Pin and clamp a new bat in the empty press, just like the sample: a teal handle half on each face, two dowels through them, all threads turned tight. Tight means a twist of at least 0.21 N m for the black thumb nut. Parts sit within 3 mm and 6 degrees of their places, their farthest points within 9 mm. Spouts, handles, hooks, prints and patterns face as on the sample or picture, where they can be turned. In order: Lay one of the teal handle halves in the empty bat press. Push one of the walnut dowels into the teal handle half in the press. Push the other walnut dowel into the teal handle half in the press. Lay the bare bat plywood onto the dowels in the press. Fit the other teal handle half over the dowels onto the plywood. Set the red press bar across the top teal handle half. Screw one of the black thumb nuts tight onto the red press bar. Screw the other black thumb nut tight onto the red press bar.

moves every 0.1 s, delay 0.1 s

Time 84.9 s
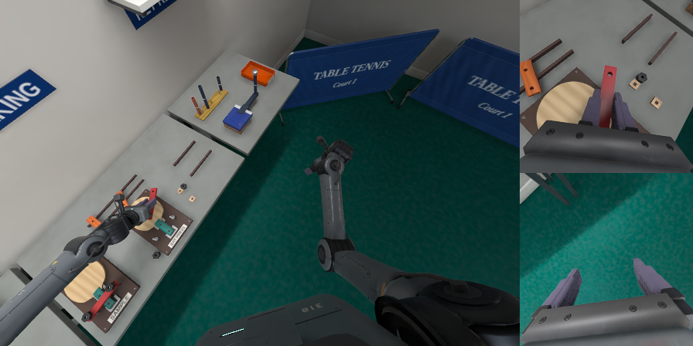C569 R565696331487598514581502559094e559650237 L377695286499578563600500502023e367595184

L517497472500519500500
L517498472500519499500
L517499472500518499500
L516499473500517500500
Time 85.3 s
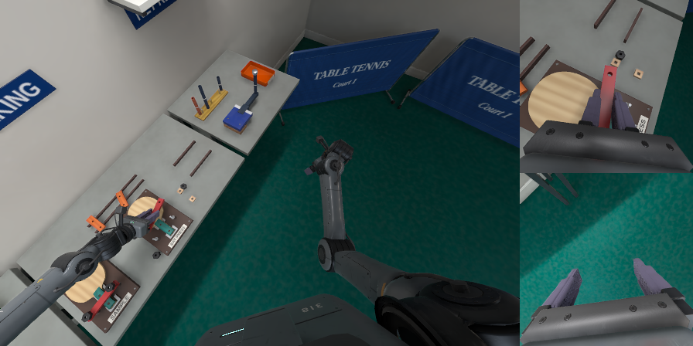C569 R565696331487598514581502559094e559650237 L385694274517578561596500474023e365587178

L515500476500516500500
L512502480500513500500
L509504485500509500500
L506505490500506500500
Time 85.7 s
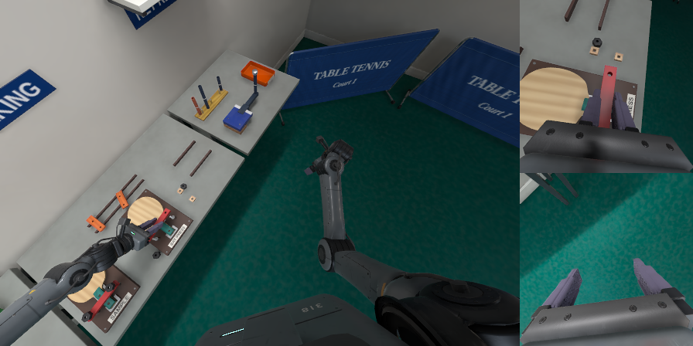C569 R565696331487598514581502559094e559650237 L391694264529578556588500453023e364583175

L503504495500503500500
L501504499
L500503500500501500500
hold
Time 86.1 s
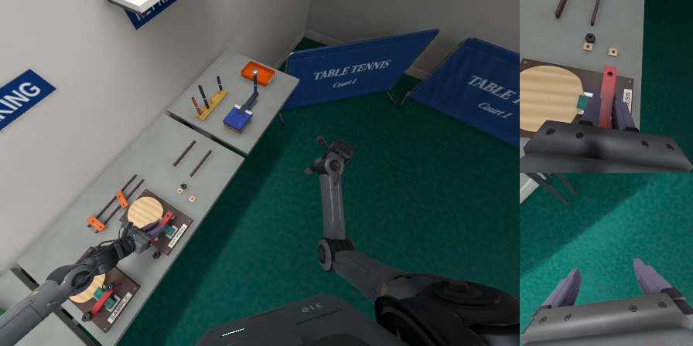C569 R565696331487598514581502559094e559650237 L392696262532578554586500449023e364583175

L499500500
hold
hold
hold
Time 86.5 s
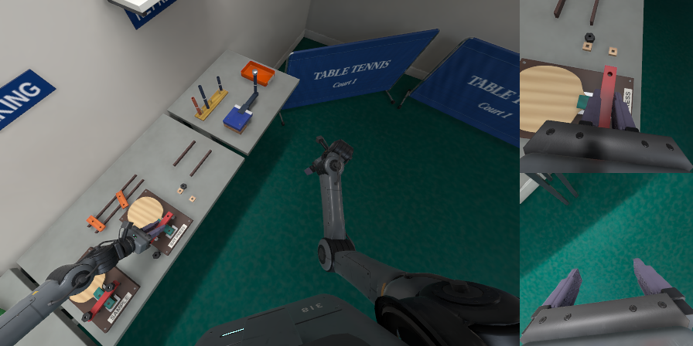C569 R565696331487598514581502559094e559650237 L392696262532578554586500449023e364583175

hold
L500502500
L499504501500499500500
L499507500
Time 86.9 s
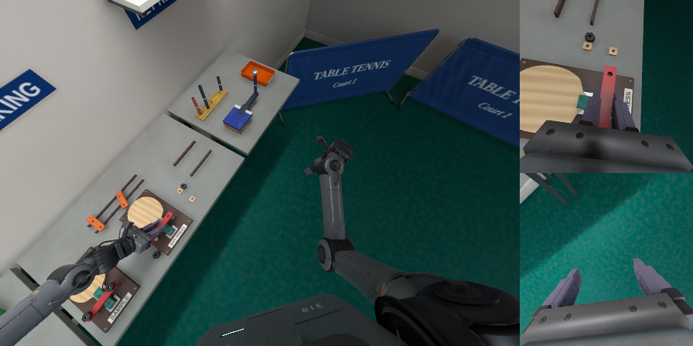C569 R565696331487598514581502559094e559650237 L392697262532578554586500449023e364584176

L499509500
L499510500
L500511500
L501512500
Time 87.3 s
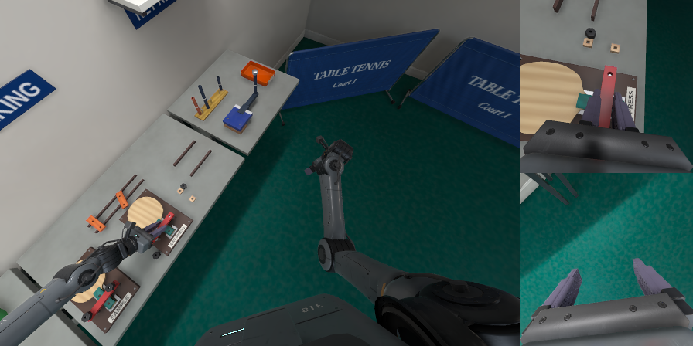C569 R565696331487598514581502559094e559650237 L392701262532578554586500450023e365587176

L500512499
L500508499
L499505500
L500502500
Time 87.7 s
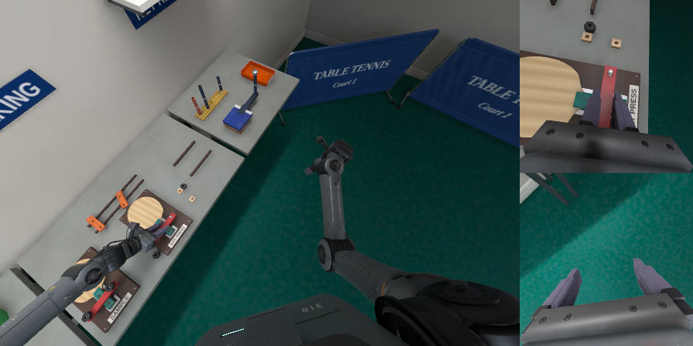C569 R565696331487598514581502559094e559650237 L392705262532578554586500450023e366591177

hold
hold
L500500500
hold
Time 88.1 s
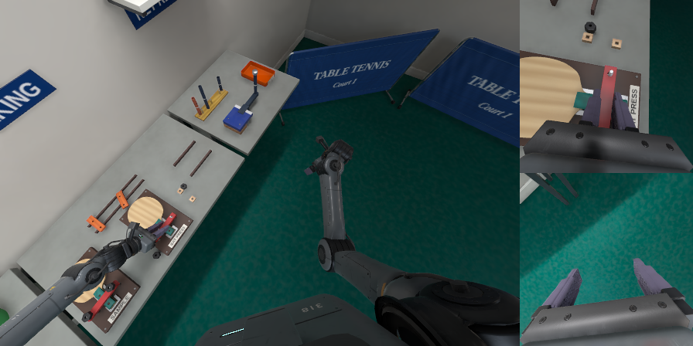C569 R565696331487598514581502559094e559650237 L392705262532578555586500450023e366591177

hold
hold
hold
hold
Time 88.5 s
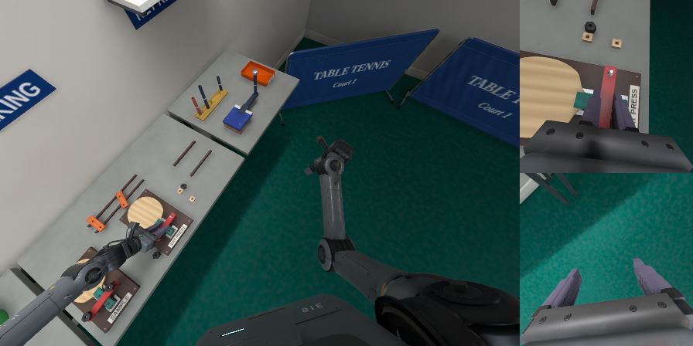C569 R565696331487598514581502559094e559650237 L392705262532578554586500450023e366591177

hold
hold
L500500500500500500512
hold
